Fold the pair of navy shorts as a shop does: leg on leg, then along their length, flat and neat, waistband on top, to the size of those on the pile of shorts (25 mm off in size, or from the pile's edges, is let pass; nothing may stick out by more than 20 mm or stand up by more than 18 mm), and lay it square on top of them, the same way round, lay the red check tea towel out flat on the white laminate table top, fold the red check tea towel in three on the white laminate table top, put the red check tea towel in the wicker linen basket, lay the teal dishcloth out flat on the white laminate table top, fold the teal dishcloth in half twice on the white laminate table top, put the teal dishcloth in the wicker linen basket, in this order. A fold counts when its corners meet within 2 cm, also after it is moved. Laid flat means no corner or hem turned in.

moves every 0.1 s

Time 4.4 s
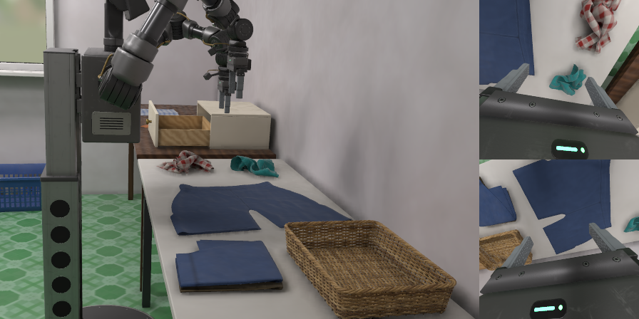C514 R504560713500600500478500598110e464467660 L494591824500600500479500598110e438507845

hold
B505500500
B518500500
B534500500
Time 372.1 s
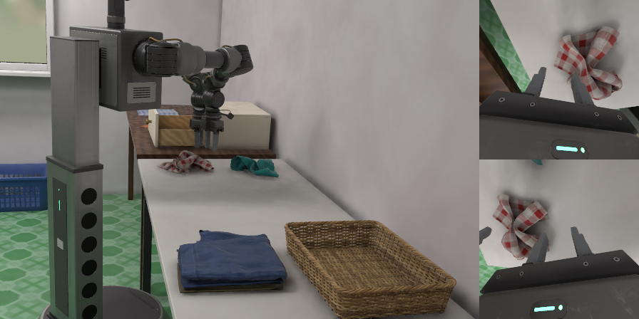C514 R482635831500600500561500420045e506535784 L466643874500600500478500402049e415538879

L500503501501501500500
L500508501501502500500
L501513502500503500500
L501517503500504499497
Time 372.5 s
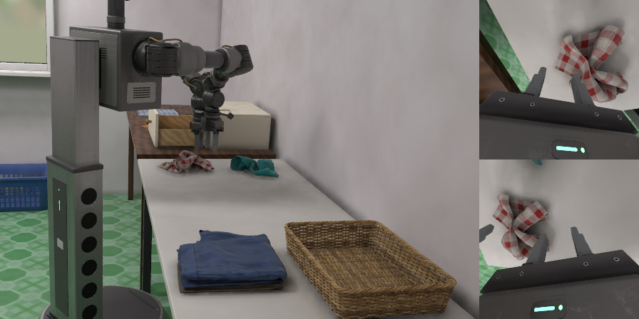C514 R482635831500600500561500420045e506535784 L466647875500600500475500403049e416540879

L501522502500506499500
L501524502500506500500
L500524501500505500500
L501524501500503500500
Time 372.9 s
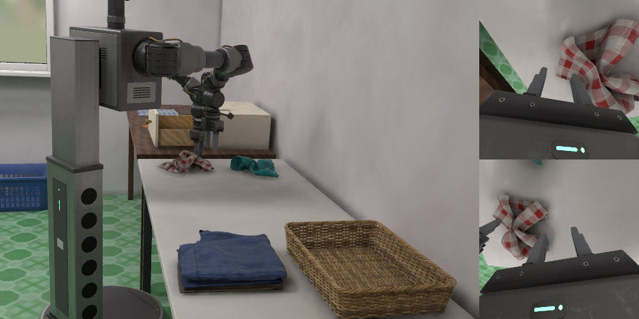C514 R482635831500600500561500420045e506535784 L467657875500600500468500405046e418548876

L500522501499502500500e500522494
L500519500e501520494
L499515500499500500500
L500510499499500500494
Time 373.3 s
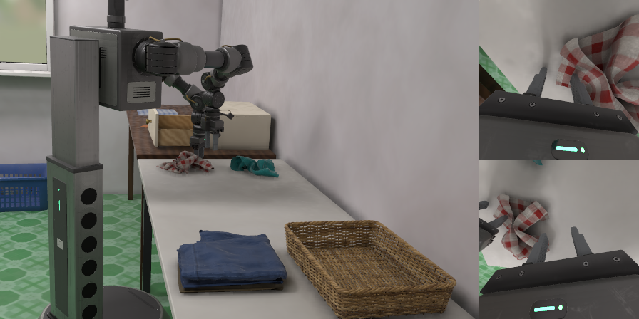C514 R482635831500600500561500420045e505535784 L466664876500600498467498406046e418555873

L500505498
L500501497
L499501497500500500494
L499501497
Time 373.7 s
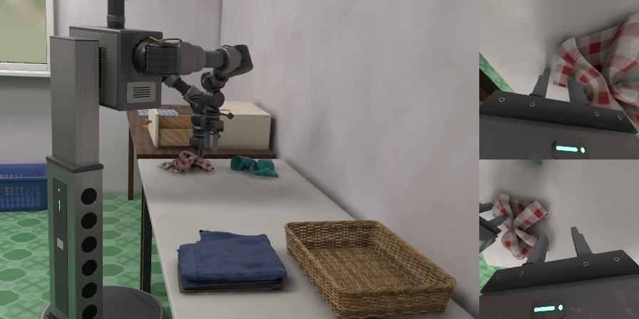C514 R482635831500600500561500420045e505535784 L466665874500600498466498406034e418556873

L499501498500500500495
L498501497
L498501497500500500494
L499501496
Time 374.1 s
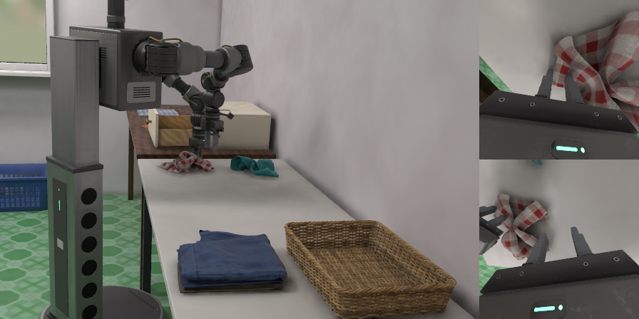C514 R482635831500600500561500420045e505535784 L466665873499600498466497406023e418556873

L499501497500499500494
L499501496
L499501497500500500494
L498501496
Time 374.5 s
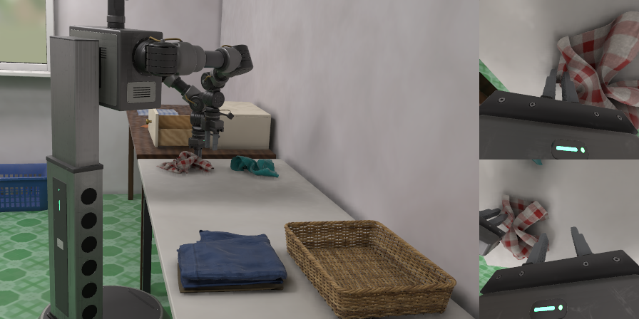C514 R482635831500600500561500420045e505535784 L466665872499600497467497406012e418556873

L498501497500500500496
L498501497
hold
hold
hold
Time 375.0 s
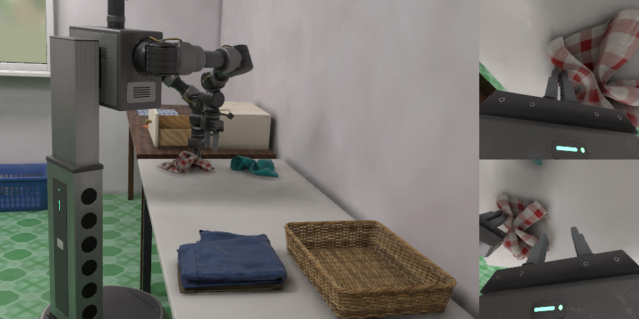C514 R482635831500600500561500420045e505535784 L465665871499600497467497406007e418556874

L500501500500500500497
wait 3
L500501500500500500497
hold
hold
L500497500500500500504
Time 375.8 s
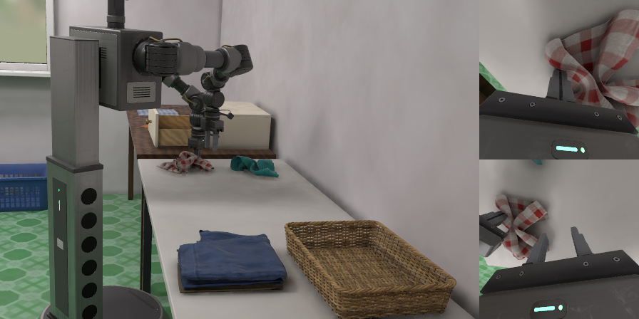C514 R482635831500600500561500420045e505535784 L465665871499600497467497406002e418556874

L500493500
L500489501501500500500
L499487500
L500485500501500500500
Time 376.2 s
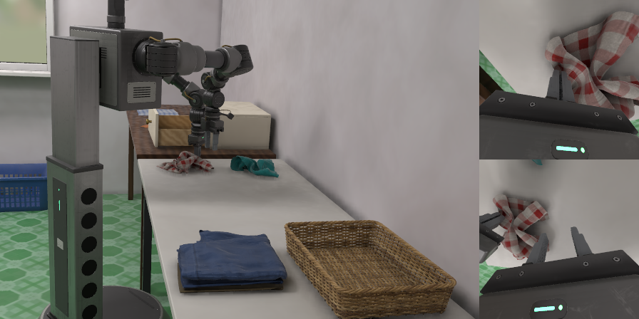C514 R482635831500600500561500420045e506535784 L465660871500600498467498406003e417553875

L500485500502500499500
L500488500
L500491500
L500494500
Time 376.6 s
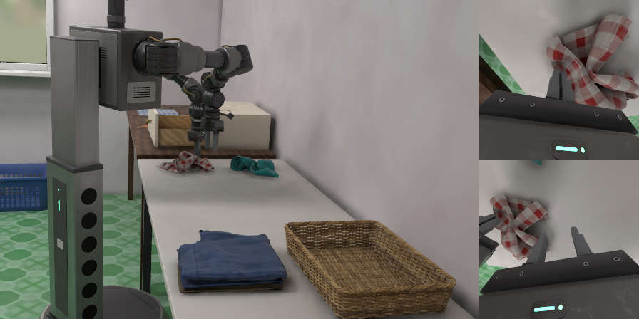C514 R482635831500600500561500420045e506535784 L465656871501600500467500406003e416549877

hold
hold
hold
L499495502500501500500
L499490504500502500500
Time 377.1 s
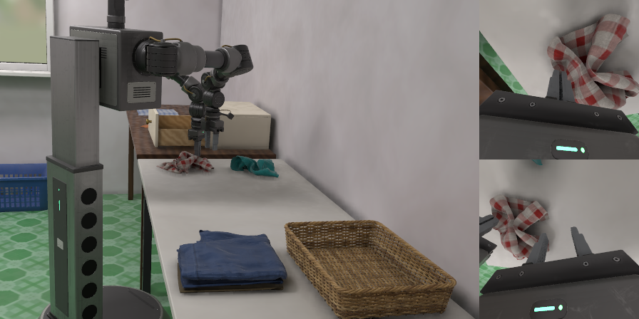C514 R482635831500600500561500420045e505535784 L465654872501600500466500406003e416548878

L498485506500503500500
L498483507500504500500
L497480508500504500500
L497478510500504500500
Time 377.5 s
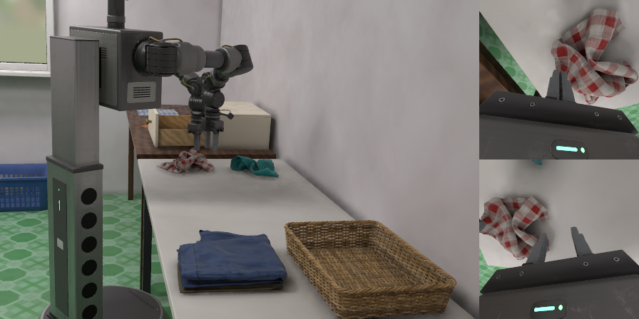C514 R482635831500600500561500420045e505535784 L464646875501600500461500408003e414542880

L496477511500505500500
L495477512500505501500
L495476513500506501500
L495476513500507500500
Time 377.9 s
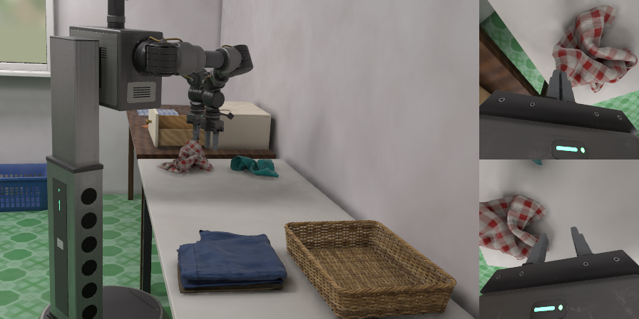C514 R482635831500600500561500420045e505535784 L462637879500600500454500411003e411534883

L494477514500508500500
L493478515500509500500
L493480515500510500500
L493481515500510500500
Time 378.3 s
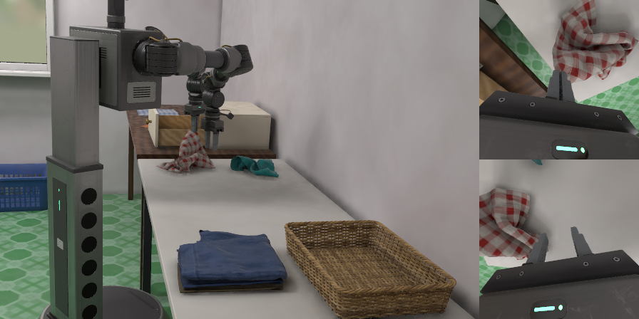C514 R482635831500600500561500420045e506535784 L459627887501600500442501419003e406526886

L494483513500509500500
L494485512500508501500
L495488511500506501500e494495503
L496490509500505500500e493498504
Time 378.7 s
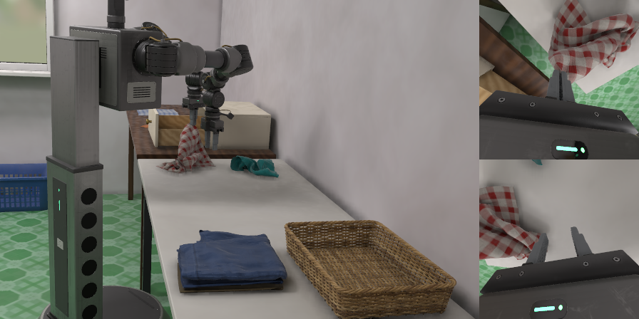C514 R482635831500600500561500420045e506535784 L457621891500600500434500425003e403522888

hold
L499498502
hold
hold
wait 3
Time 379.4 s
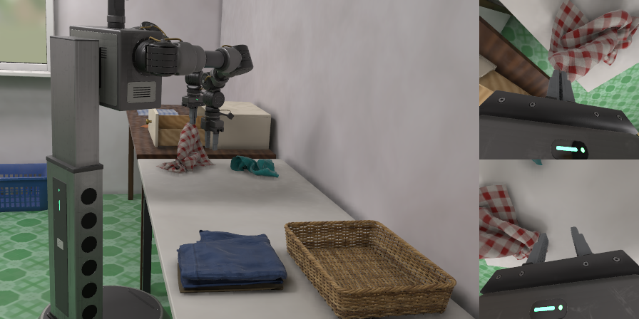C514 R482635831500600500561500420045e505535784 L457620892500600500432500426003e402521888

R501500499500503500500 L499500500
R502500499500506500500 L498500500500501500500
R503500499500508500500 L497500500500502500500
R503501498500509500500 L497500500
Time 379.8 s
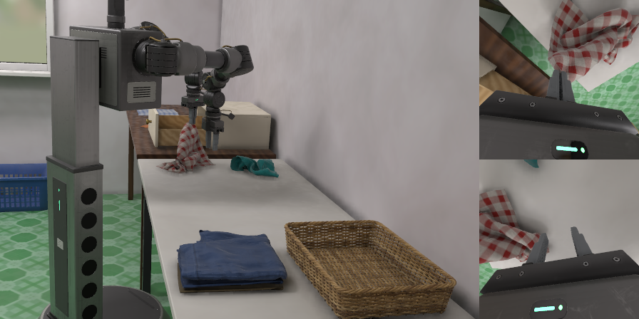C514 R483635831500600500555500416045e506536783 L456620893500600500431500427003e401521889

R503501498500510500500 L496501500500502500500
R503501498500511500500 L496501500
R504501498500512500500 L496501501500502500500
R505501498500513500500 L496501501500502500500
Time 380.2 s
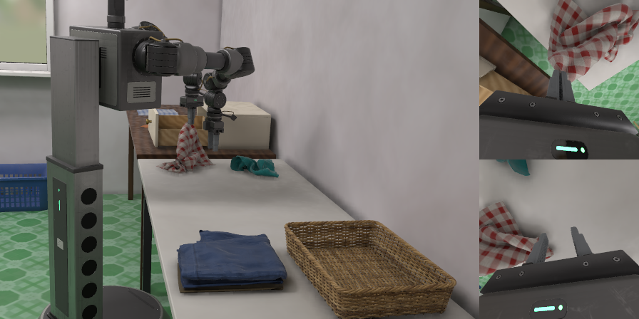C514 R484636830500600500542500409045e507537782 L455621893500600500430500429003e400521889

R506501498500514500500 L495501501500503500500
R505501498500515500500 L494501501
R505501498500516500500 L494501501500502500500
R505501498500516500500 L494502500500503500500
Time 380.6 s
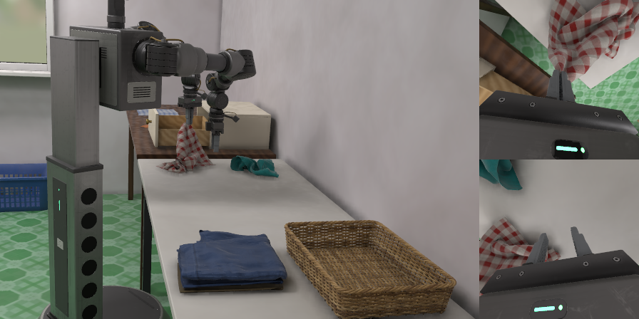C514 R486636830500600500519500402045e509539780 L452621893500600500427500431003e398521890

R506501498500516500500 L495502500500503500500
R507501497500517500500 L494502501500503500500
R506501497500518500500 L494501501500503500500
R506501498500518500500 L494501501500503500500
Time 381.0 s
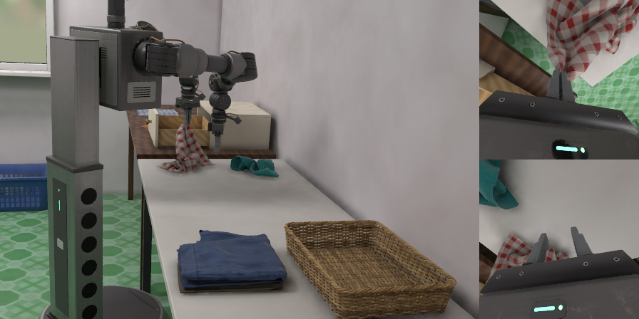C514 R489637828500600500494500400045e511542778 L450622894500600500424500435003e396521892

R506501497500518500500e503502498 L493502501500503500500
R506502497500518500500 L493502501500503500500
R506502497500519500500 L493502501500503500500
R507502497500519500500 L494501501500503500500
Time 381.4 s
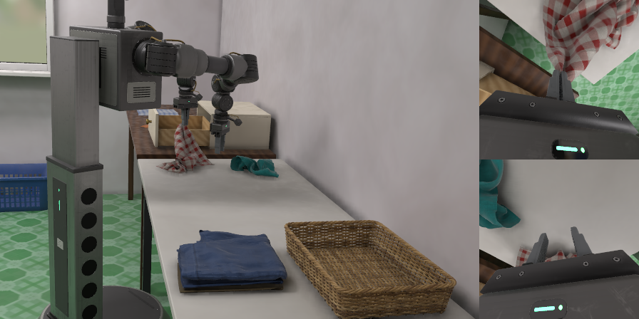C514 R492638827500600500467500406045e513543776 L447623894501600500421500438003e394521893

R507501497500519499500 L494502501500503500500
R507501497500519500500 L494502501500503500500
R506501497500519500500 L493502501500503500500
R506501498500519500500 L493501501500503500500
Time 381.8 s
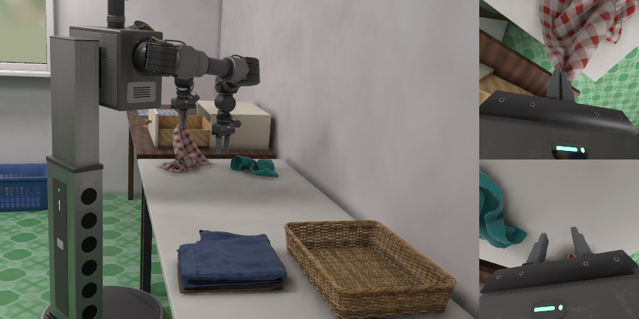C514 R495638826500600500442500419045e514545774 L444624895501600500419500442003e392521894

R506501498500518500500 L494501501500503500500
R507501497500517500500e502497498 L494502501500503500500e494503502
R506502497500517500500e502493499 L494502501500503500500e492507504
R506501498500517500500e502497498 L493502501500503500500e492507504
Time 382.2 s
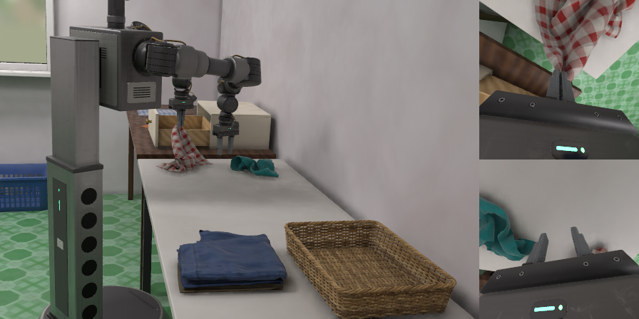C514 R497639825500600500422500437045e515545773 L442625895501600500416500445003e389522895

R506501498500517500500e502502497 L493501501500503500500e494502502
R505501497500516500500 L495501500500503500500e495501502
R505501497500516500500 L495501500
R505501498500515500500 L495501501500502500500
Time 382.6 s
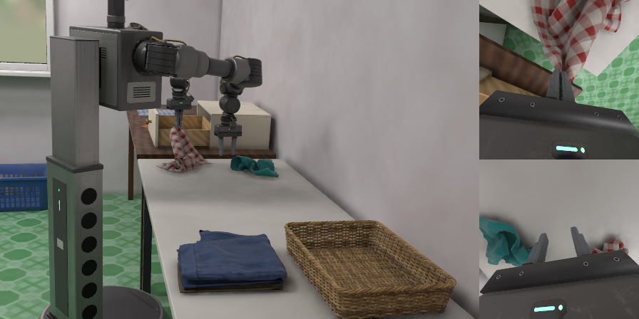C514 R500639824500600500409500458045e516546771 L439625896501600500414501449003e386523896

R505501498500514500500 L495501501500503500500
R505501498500514500500 L495501501
R505501498500513500500 L496501501500502500500
R504501498500511500500e501498500 L496501501500502500500
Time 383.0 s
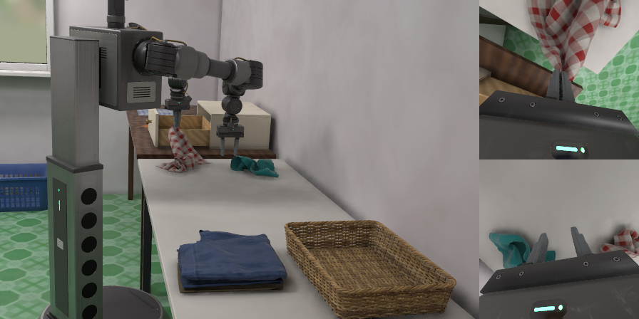C514 R502640823500600500403500478045e517548770 L437626896501600500413501451003e385523897

R503501498500510500500e501493500 L496501500500502500500
R503500499500510500500 L496501500
R503500499500509500500 L497501501500501500500
R502500499500507500500 L497501501
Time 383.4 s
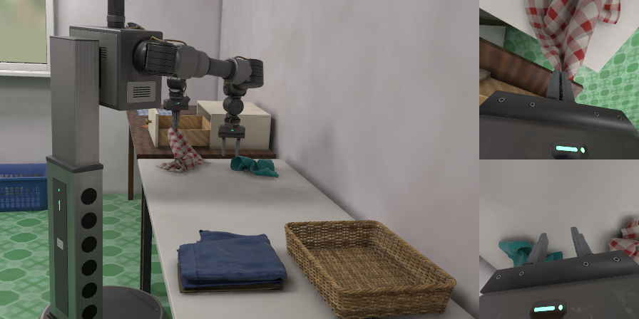C514 R503640823500600500400500492045e518546769 L436626897501600500412501453003e384523897

R502501499 L498500500500501501500
R501501499500501500500
hold
hold
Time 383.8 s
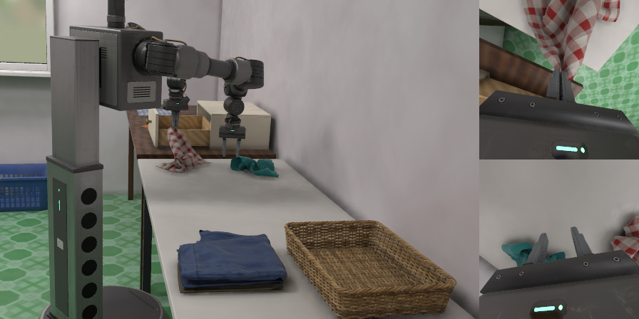C514 R504640822500600500400500495045e518547769 L435626897500600500411500454003e384523897

hold
L502500499 B501500501
R499499502 L502500497500501499500 B502500504
R498500504 L502500496 B503500508
R496500506500499500500 L501500496500501500500 B504500511
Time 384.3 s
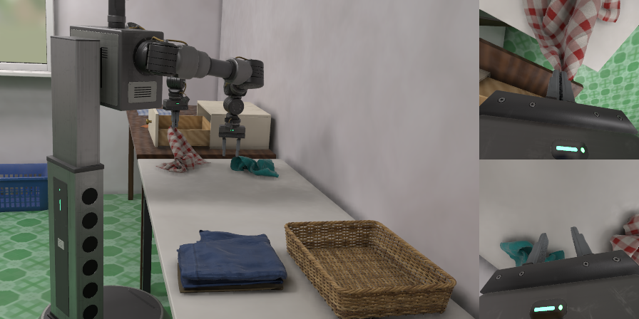C514 R503640825500600500400500494045e518547772 L435626897501600500411501454003e383523898

R495500506500498500500 L502500494500501500500 B506500514
R496500505 L504500492500502500500 B507500516
R497500505500499500500 L507500490500503500500 B508500518
R497500504 L510500489500503500500 B508500520
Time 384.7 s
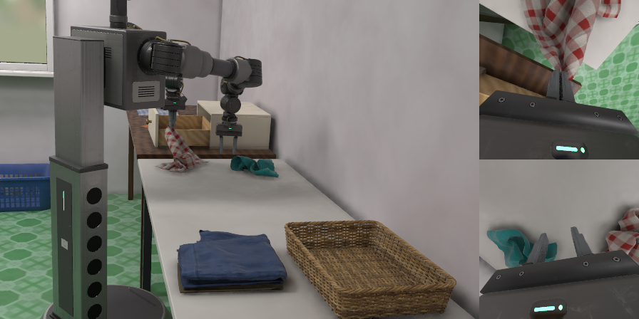C514 R500640833500600500401500489045e517547782 L432626898501600500412501452003e380523899

R497500503500499500500 L512500488500503500500 B509500522
R497500503 L512500487500504500500 B510500522
R498500502500499500500 L514500486500504500500 B510500523
R499500501 L515500486500504500500 B510500523
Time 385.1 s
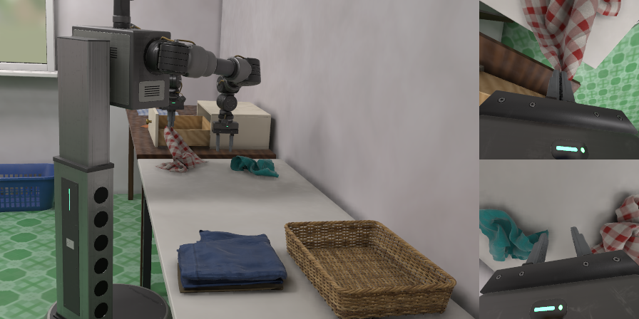C514 R496640845500600500402500481045e516547795 L430626898500600500413501451003e378524899

R500500501 L516500486500505500500 B509500523
R500499500 L516499486500505500500 B509500522
R500499499 L516499487500504500500 B509500521
R501499498 L516499488500504500500 B508500519
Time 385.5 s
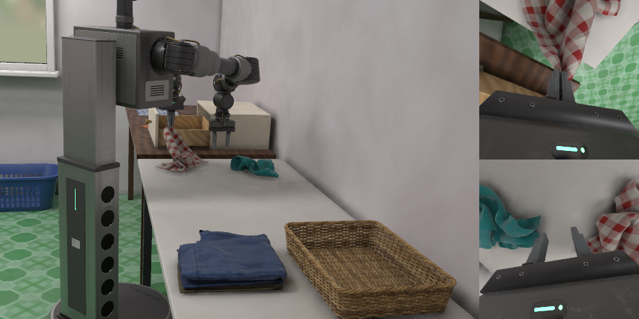C514 R491640856500600500404500473045e515547806 L430626898500600500413500451003e378524900

R503500498 L516500489500504500500 B507500517
R504500497500501500500 L515500490500504500500 B506500514
R504500496 L513499491500503500500 B505500512
R504500495500501500500 L511499493500503500500 B504500509
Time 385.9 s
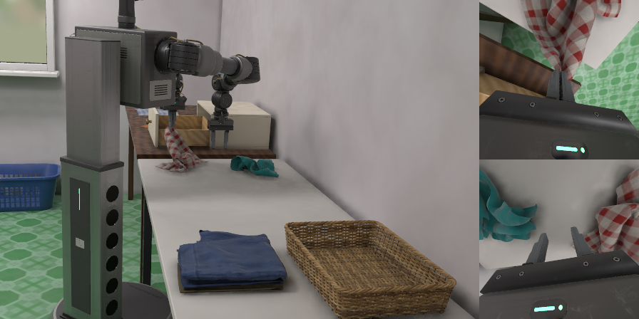C514 R490640862500600500405500470045e516547813 L432626898500600500412500452003e379524899

R503500495500501500500 L509500495500503500500 B503500506
R504500495500502500500 L509500496
R505500495 L508500497500501500500
R505499496 L506499498500501500500
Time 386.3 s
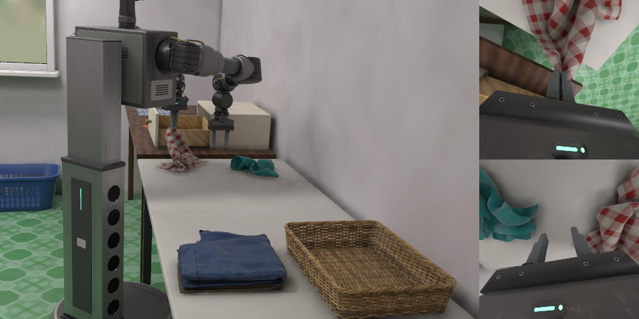C514 R491640861500600500404500471045e518547813 L434626897500600500412500453003e382524898

R503499497500501500500 L503499498
L501500499
hold
hold
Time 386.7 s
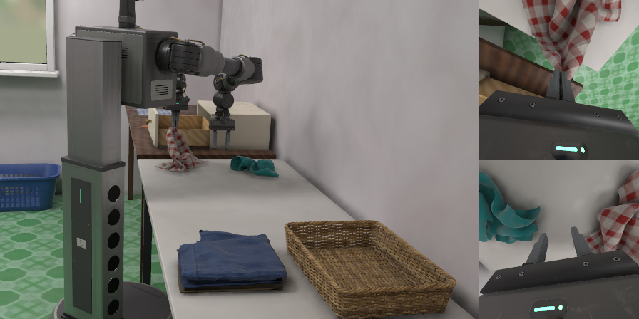C514 R492640861500600500404500472045e518547812 L435626897500600500411500454003e383525898

hold
hold
R498500503500499500500 L500500500500502499500
R495500506500498500500 L500500500500504497500
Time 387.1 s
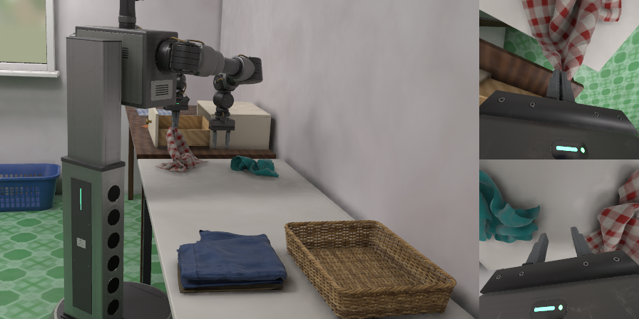C514 R491640861500600500404499471045e518547812 L436626897501600500410501455003e383525898

R492500510501497500500 L500501500499506496500
R491501514501495500500 L500501500499507495500
R489502517501494501500 L500501500499507495500
R487503518501493501500 L500501499499507495500
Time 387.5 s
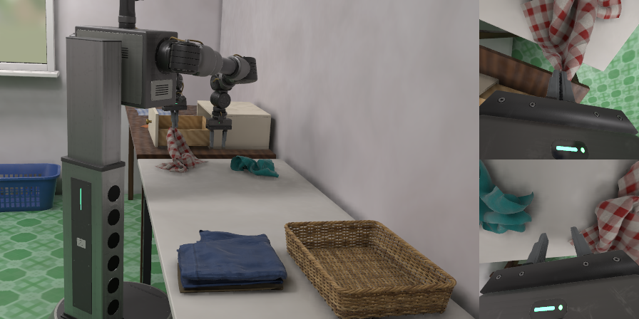C514 R487641868499600501407499464045e513547816 L436627897508600498407507464003e378525900

R486504520501492500500 L500501499498508495500
R486505521501491500500 L500500500498508494500
R485507522502491501500 L500500500499508494500
R486509521502490501497 L499501499499508494500
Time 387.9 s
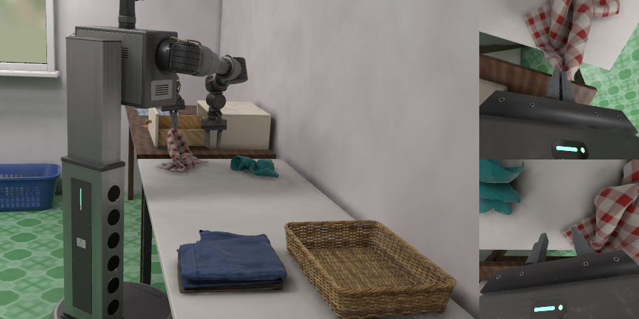C514 R481644877497600502412499452045e503549822 L436627897516599495404514475003e373526902

R487510519502490501500 L500501499499508495500
R488511517502490501500 L500500500499507495500
R490514516502489501500 L500500499499506496500
R492515513502489501500 L500500499499505497500
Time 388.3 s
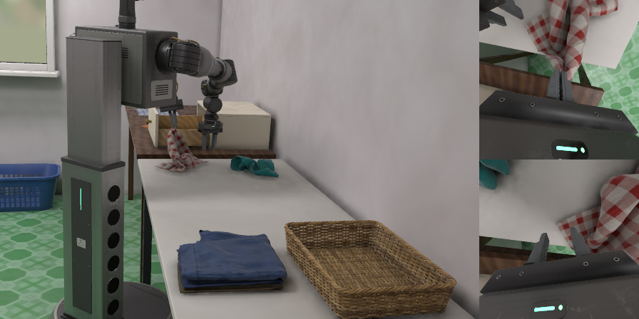C514 R476649884495600504421499438042e492552827 L435628896521597491403520485003e368527903

R493515511502490501500 L500500499500503498500
R495515508502490500500
R497514505502491500500
R498515502501493501500
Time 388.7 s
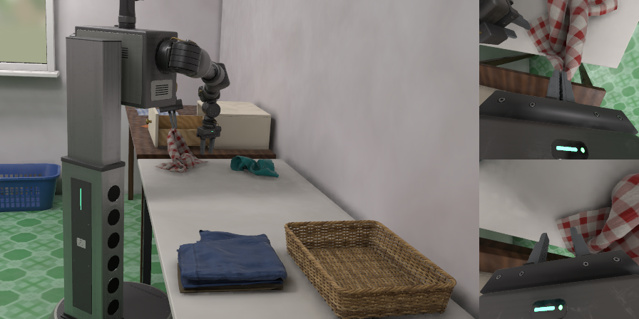C514 R475654887494600506430500429042e484557828 L435628896522597491403521486003e367527903

R499516501500496501500
R499517500
R500517499499500501500e480515499
R500514500e479515499 L500500500
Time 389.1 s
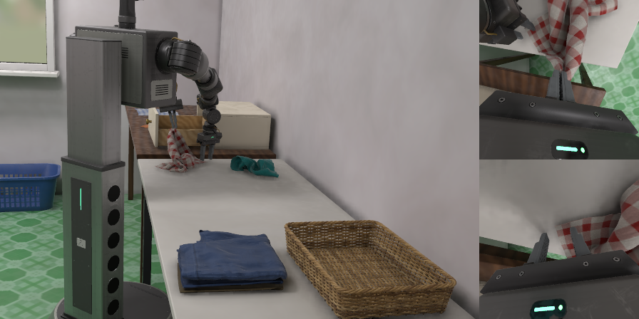C514 R474662887492600504432498426042e476564828 L435627896522597491403521486003e367527903

R500510501
R500507500500500500495
R500503499
R499501498500500500494
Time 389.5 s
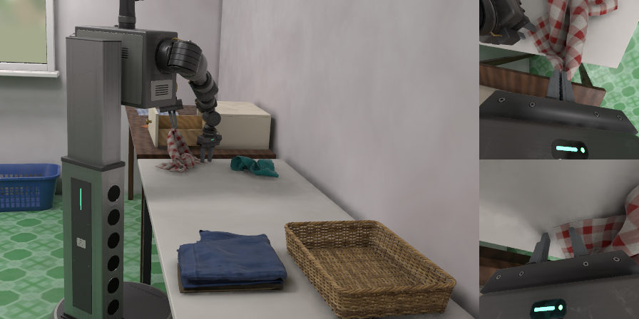C514 R474665887492600504433498426036e471567827 L435628896522597491403521486003e367527903

R498501498500500500494
R498501498
R498501498499500500495
R498501497
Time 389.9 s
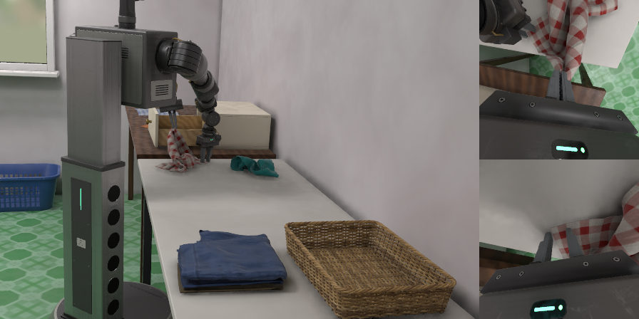C514 R473665886492600504433497426027e472567827 L436628896522597491403521486003e367527903

R498501497500500501495
R498501497
R499501498500500500494
R498501498
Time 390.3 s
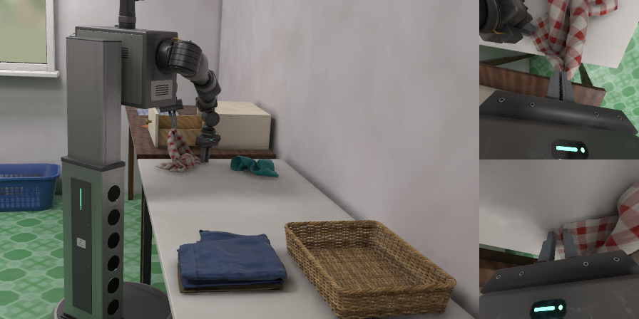C514 R472665885491600503433496426016e474566827 L436628896522597491403521486003e367527903

R498501498500500500494
R498501497
R499501497500500500497
R499501497
